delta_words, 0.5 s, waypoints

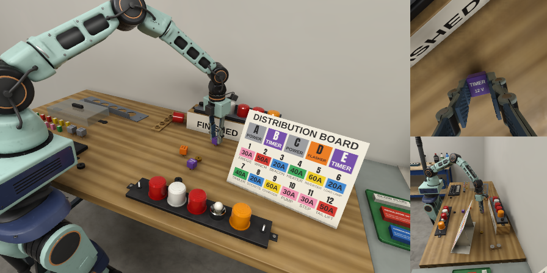R 87 511 902, 9 99 9, 71 0 -70, 27. Base. Camera 558, 4 49 87, 100 -8 0

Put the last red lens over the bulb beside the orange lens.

R left 1 down 3 near 3 cw 2 open 15 B500500500
